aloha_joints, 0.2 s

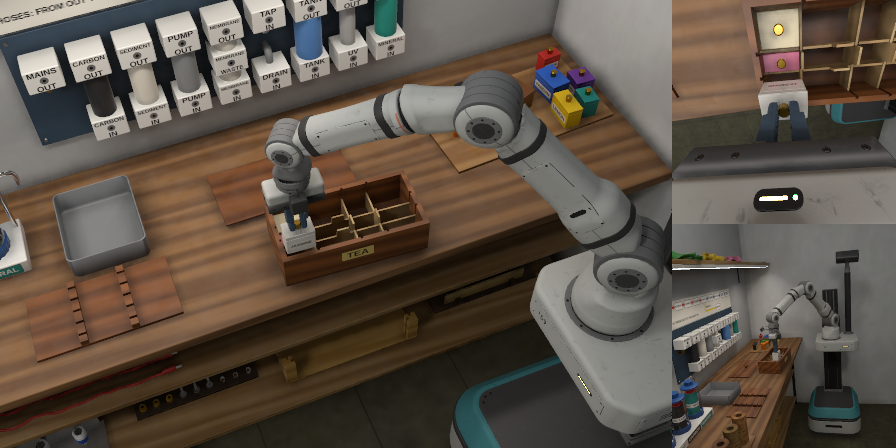R joints 36 39 82 0 60 57, 560 -360 162, 0 1 -100, -100 5 0, 14. Torso joints 442. Base. Camera 822 657 1463, -20 -59 -78, -93 36 -3
[0.625, 0.674, 1.430, 0.002, 1.044, 0.998, 0.12, 0.442, 0.000, 0.000, 0.000]

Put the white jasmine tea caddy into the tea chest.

[0.625, 0.679, 1.431, 0.002, 1.038, 1.006, 0.06, 0.442, 0.000, 0.000, 0.000]
